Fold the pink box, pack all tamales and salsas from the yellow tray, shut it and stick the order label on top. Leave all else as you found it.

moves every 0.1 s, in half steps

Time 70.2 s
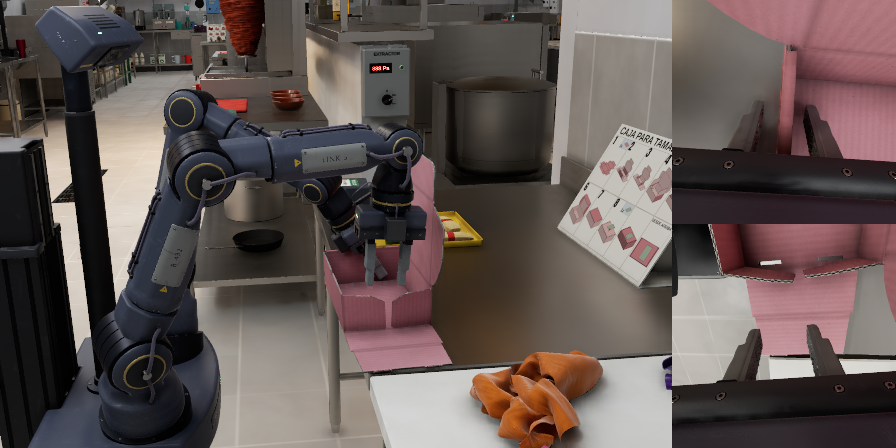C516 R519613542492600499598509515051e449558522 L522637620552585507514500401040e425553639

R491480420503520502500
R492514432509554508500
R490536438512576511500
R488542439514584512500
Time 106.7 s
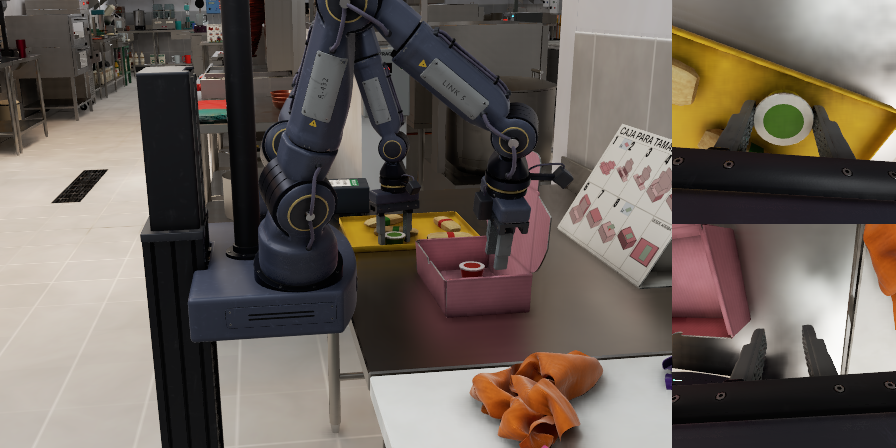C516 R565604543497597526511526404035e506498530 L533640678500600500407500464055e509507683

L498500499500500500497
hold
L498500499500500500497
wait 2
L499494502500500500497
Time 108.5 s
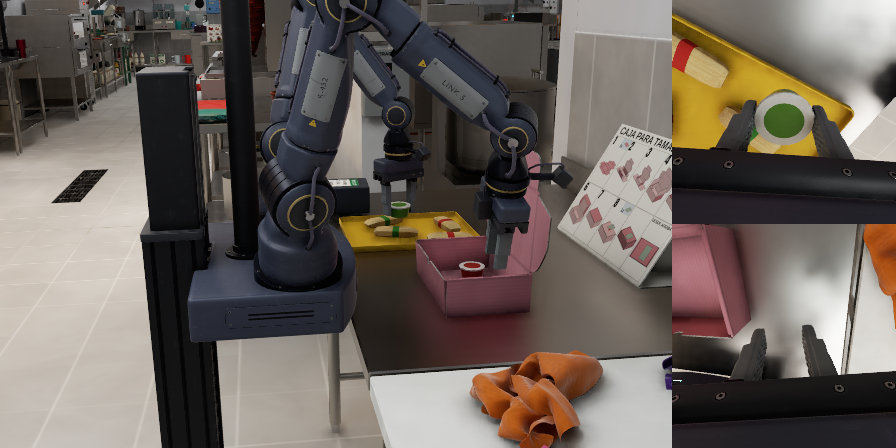C516 R565604543497597526511526404035e506498530 L537619669501600502415502447053e490498679

L535494396505434496500
L535492396505434496500
L533492400505436496500
L534492398505436496500
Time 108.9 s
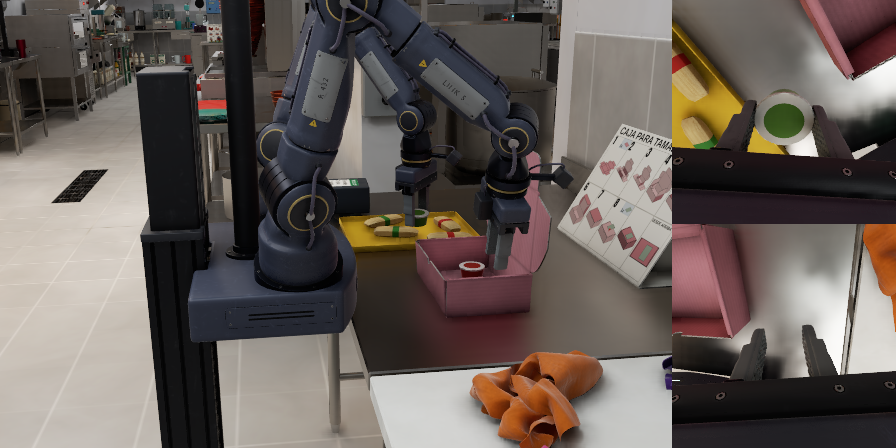C516 R565604543497597526511526404035e506498530 L545618646502600507450507414053e501498666

L536494399504436498500
L535494401502436497500
L534498402503438495500
L525526426503450495500
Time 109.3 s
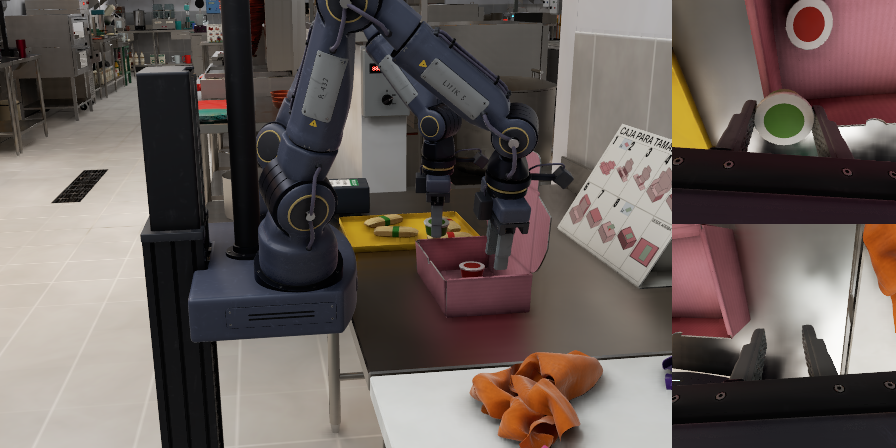C516 R565604543497597526511526404035e506498530 L552617624500599511495511401053e509500647

L515560455501466498500
L507580486500482500500
L501582506
L496568509
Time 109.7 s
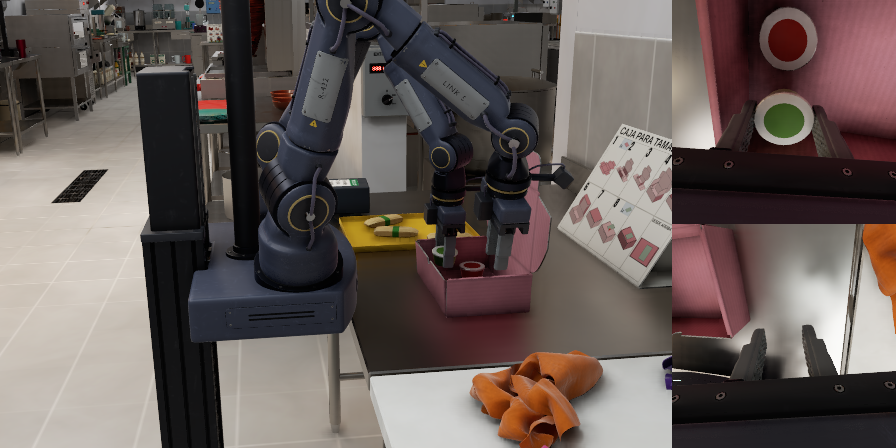C516 R565605542497597526511526404035e506498530 L555633619498599513512513402053e520509635

L496548509
L498524506
hold
hold
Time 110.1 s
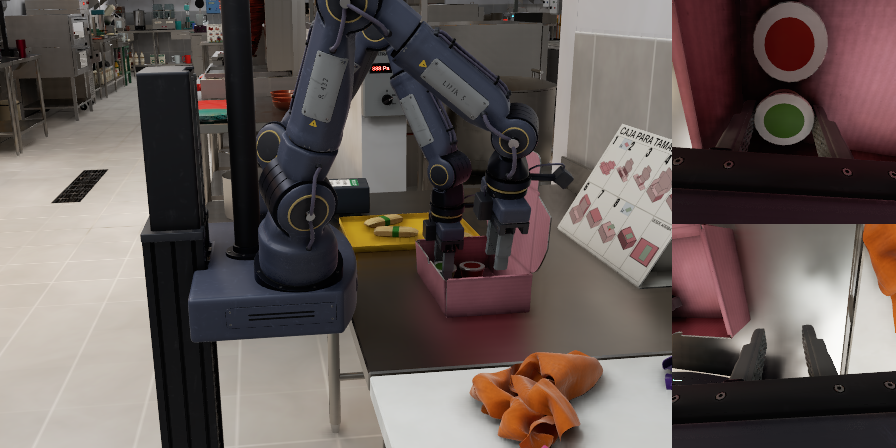C516 R565604542497597526511526404035e506498530 L555639620498599512511512401053e524512632

hold
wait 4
L499498502498500499508
hold
hold
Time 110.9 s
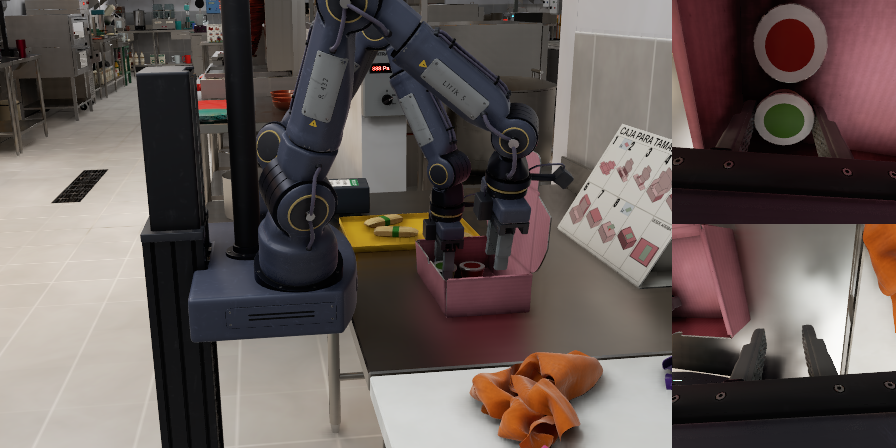C516 R565604543497597526511526404035e506498530 L555639620499599512511512401053e524512633

hold
hold
hold
L498476499
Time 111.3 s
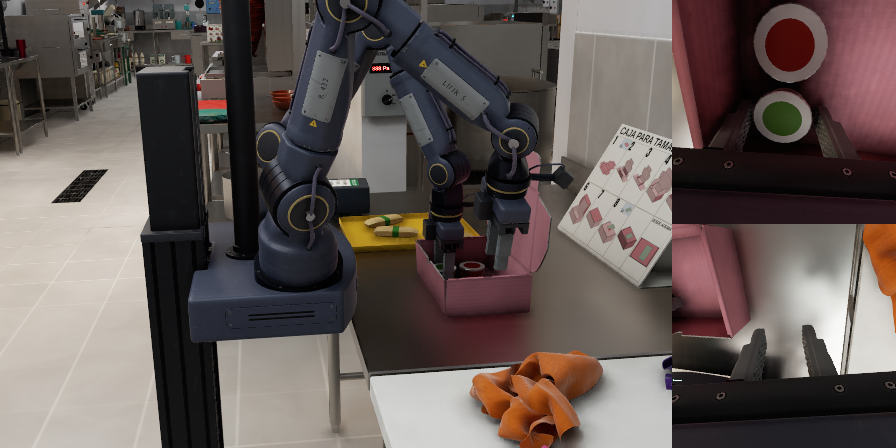C516 R565605542497597526511526404035e506498530 L555639620498599512511512401061e524512633

L499436494
L499410490
L498400489
L492424519500502500500
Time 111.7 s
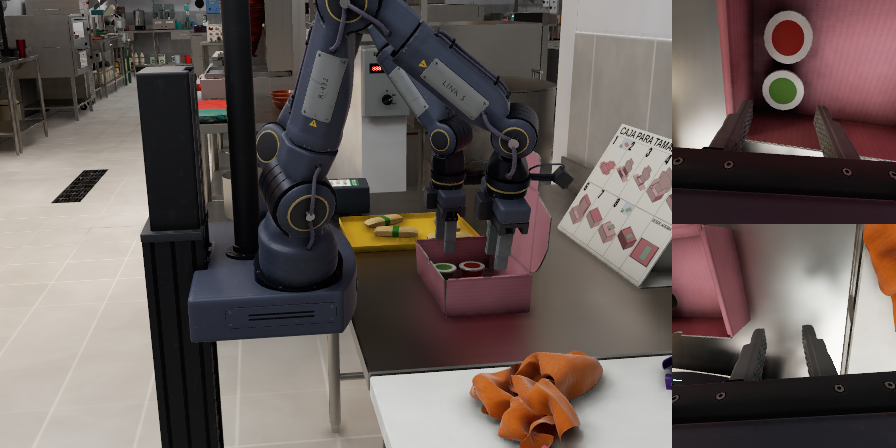C516 R565604542497597526511526404035e506498530 L555620618499599511511511401061e514504639

L480468571497508501500
L469496612497512501503
L467504622496512499500
L467504622494512501500
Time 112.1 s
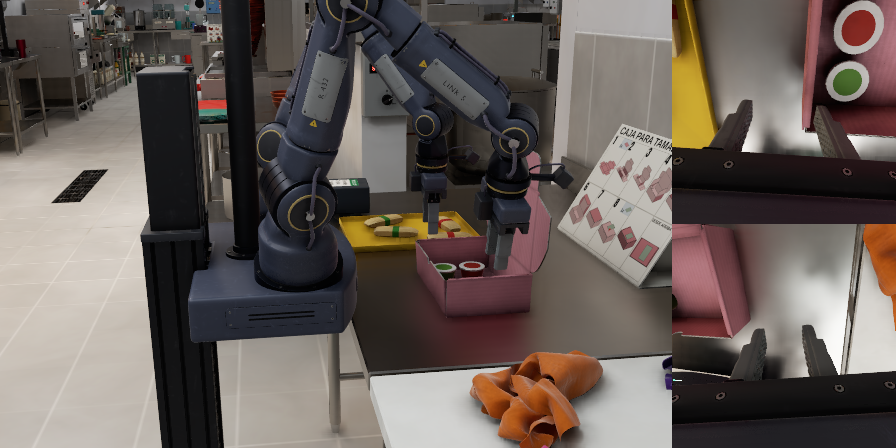C516 R565604543497597526511526404035e506498530 L549619641500600508503508400061e506499655

L469504616494512501500
L468504620496512499497
L468504618496512499497
L468504618496512499500
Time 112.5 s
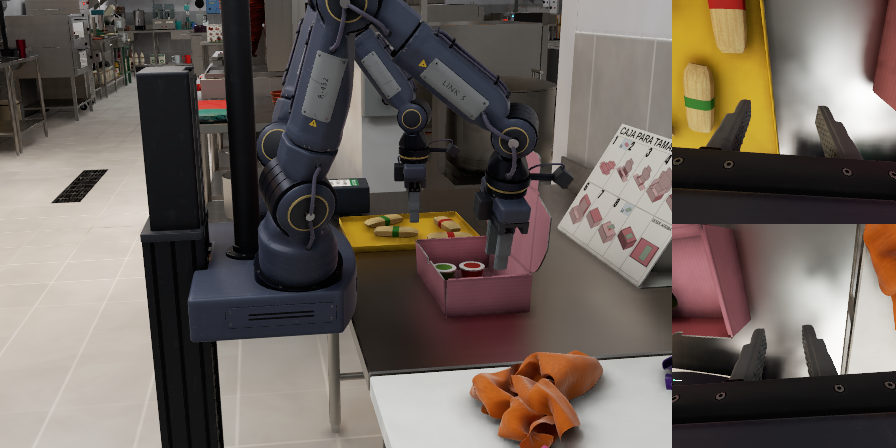C516 R565604543497597526511526404035e506498530 L543620667500600504494504400064e498498671

L468504620497512501500
L468504620497512501500
L469504619496512499497
L474502590497510501500
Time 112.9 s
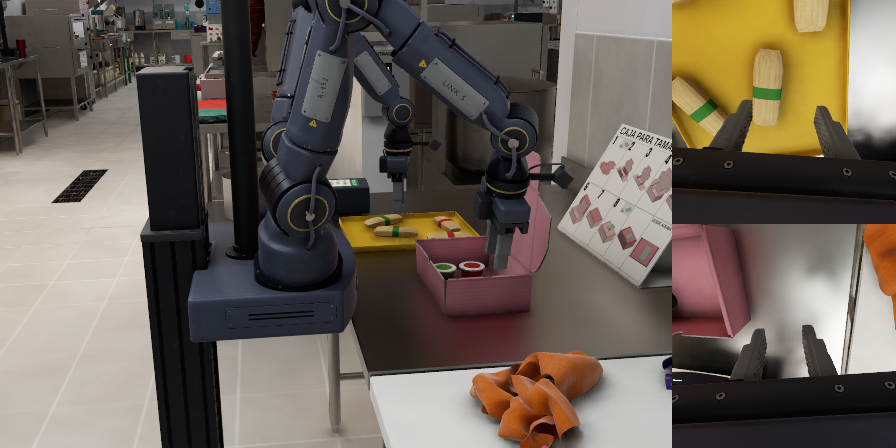C516 R565604543497597526511526404035e506498530 L536621692501600500485500401061e491499681

L486500543
L497500508
hold
L498498499500500500500
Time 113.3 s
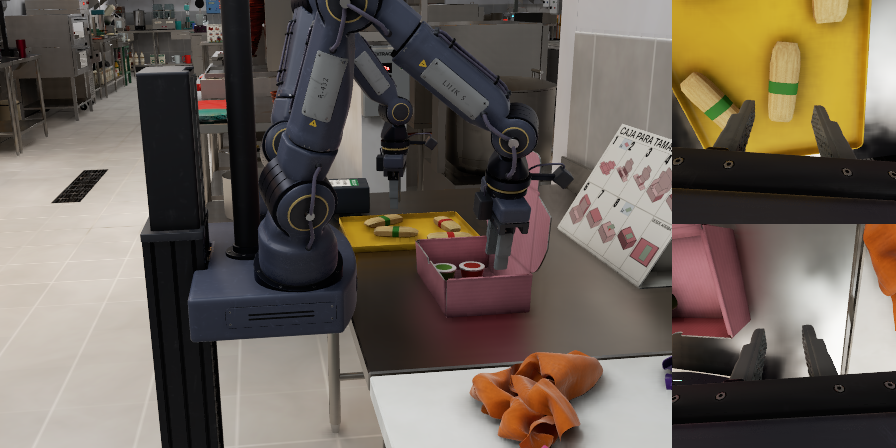C516 R565604543497597526511526404035e506498530 L535621695500600500484500401056e490500683

L498498499
hold
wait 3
L499500497
hold
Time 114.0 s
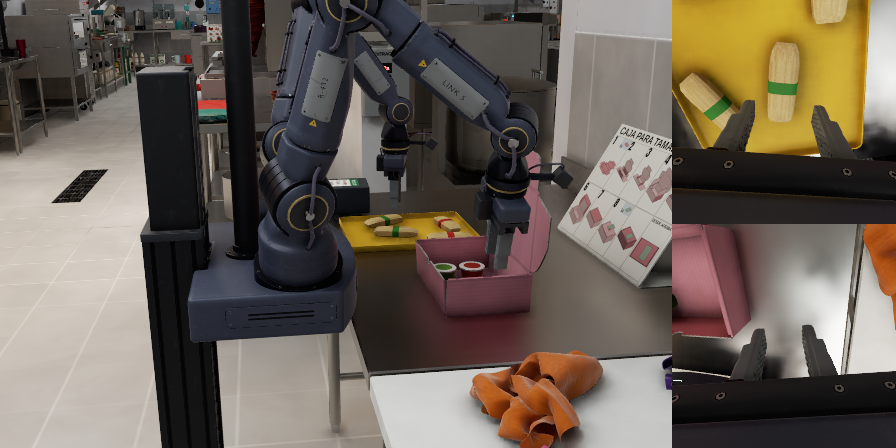C516 R565604543497597526511526404035e506498530 L536621695500600500484500401056e490500683

hold
hold
L497528501
L497558501
L497566501
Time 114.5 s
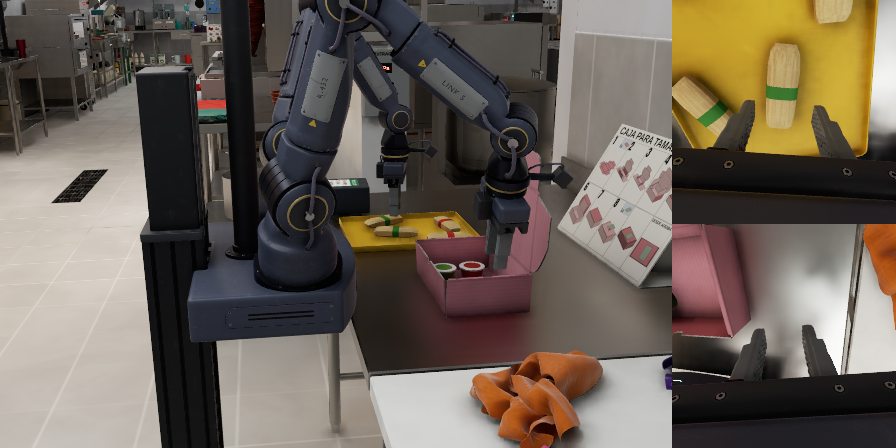C516 R565604543497597526511526404035e506498530 L535628695500600500484500401056e496502684

L499556502
L498548499
L498540499
L498524499
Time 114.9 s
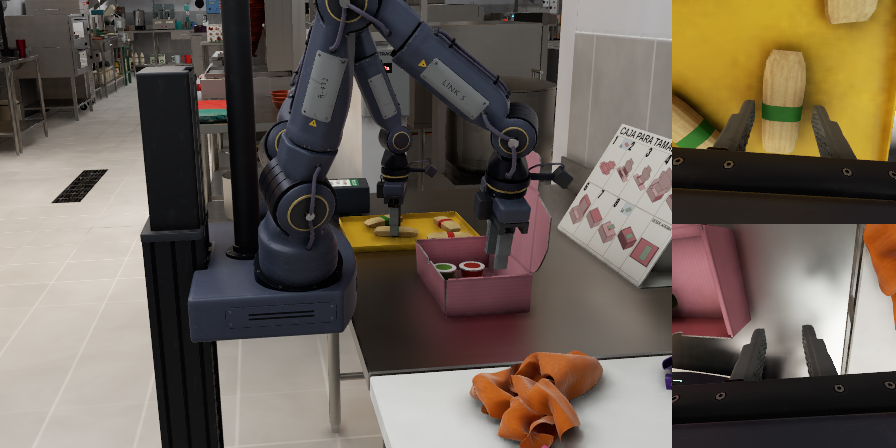C516 R565604543497597526511526404035e506498530 L535638695500600500484500401056e507508687

hold
hold
L498498499500500500497
hold
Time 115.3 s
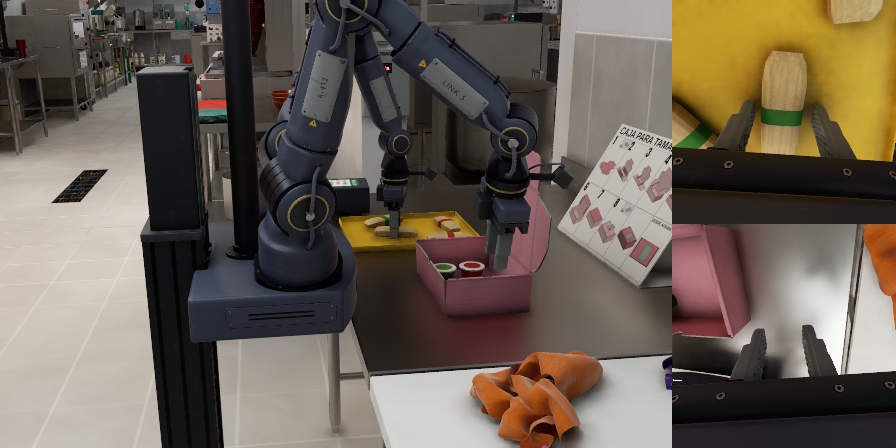C516 R565604543497597526511526404035e506498530 L535640695500600500484500401056e508508687

hold
hold
L498498499500500500497
hold
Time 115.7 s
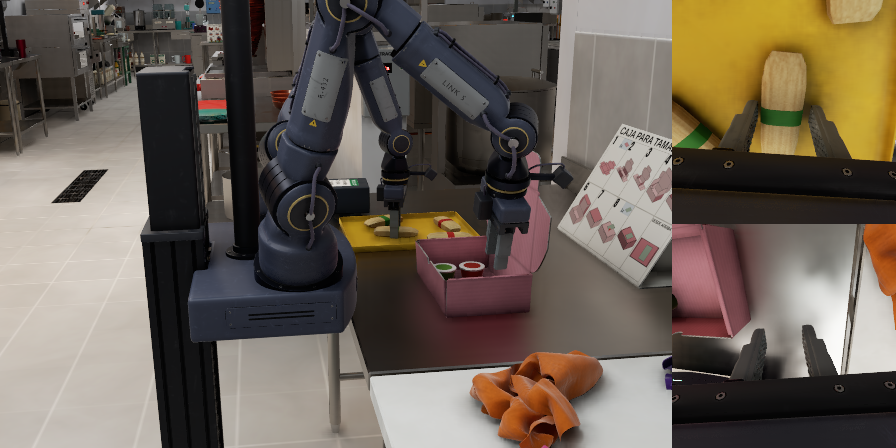C516 R565604543497597526511526404035e506498530 L535640695500600500484500401050e508508687

L499498502500500500497
hold
L498500499501500498497
hold
